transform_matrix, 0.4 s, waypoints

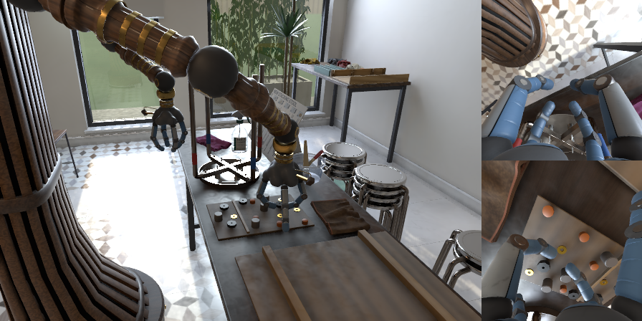R 718 -214 41, 0 0 -100, -96 27 0, 31, tips 0 -25 163, 146 0 157, 0 25 163, -146 0 158. L 392 293 109, 0 0 -100, -27 96 0, 52, tips 0 36 179, 36 0 179, 0 -35 179, -36 0 179. Base. Camera 301 -1199 685, 24 88 -40, 96 -26 1
right matrix: -0.269 -0.963 0.000 0.718 -0.963 0.269 0.003 -0.214 -0.003 0.001 -1.000 0.041; gripper: 0.031; thumb: 0.000 -0.025 0.163; index: 0.146 0.000 0.157; middle: 0.000 0.025 0.163; ring: -0.146 0.000 0.158
left matrix: -0.963 -0.269 0.005 0.392 -0.269 0.963 0.000 0.293 -0.005 -0.001 -1.000 0.109; gripper: 0.052; thumb: 0.000 0.036 0.179; index: 0.036 0.000 0.179; middle: 0.000 -0.035 0.179; ring: -0.036 0.000 0.179
base: 0.000 0.000 0.000

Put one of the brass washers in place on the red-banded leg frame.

right matrix: -0.261 -0.965 -0.001 0.719 -0.965 0.261 0.003 -0.216 -0.002 0.002 -1.000 0.007; thumb: 0.000 -0.026 0.162; middle: 0.000 0.024 0.163
left middle: 0.000 -0.036 0.179; ring: -0.035 0.000 0.179
